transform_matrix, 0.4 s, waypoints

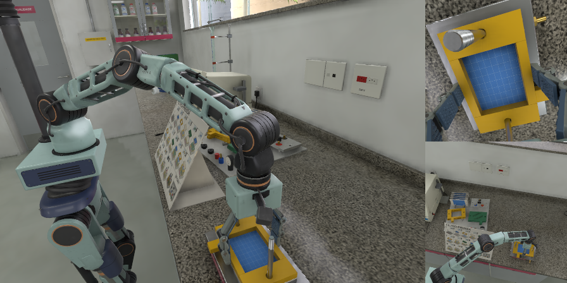R 446 -523 61, -1 2 -100, -100 -1 1, 109. Base. Camera 268 -865 498, 27 87 -41, 95 -32 -7
matrix: 0.008 -1.000 -0.010 0.446 -1.000 -0.009 0.017 -0.523 -0.017 0.010 -1.000 0.061; gripper: 0.109
base: 0.000 0.000 0.000

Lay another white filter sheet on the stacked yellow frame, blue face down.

matrix: 0.008 -1.000 -0.014 0.445 -1.000 -0.008 0.015 -0.523 -0.015 0.014 -1.000 0.062; gripper: 0.121
